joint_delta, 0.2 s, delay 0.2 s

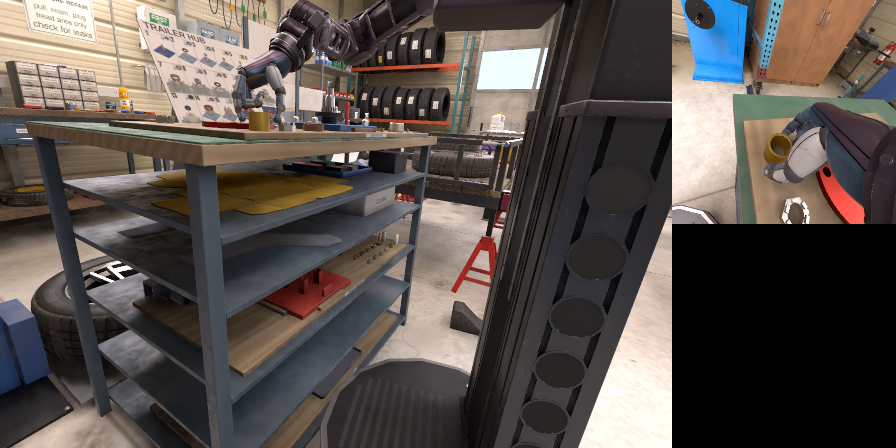R joints 67 32 -95 122 39 -53 73, 379 75 896, -20 28 -94, 81 58 0, 28, tips 12 11 104, 12 67 105, 5 36 62, -9 34 56, -18 33 50. Torso joints 686. Base. Camera 86 562 891, 28 -91 -30, -95 -31 5

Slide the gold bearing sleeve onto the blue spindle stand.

R501501500501500499501489t500508500i500493500m500500499r500500500l500500500 B500500500
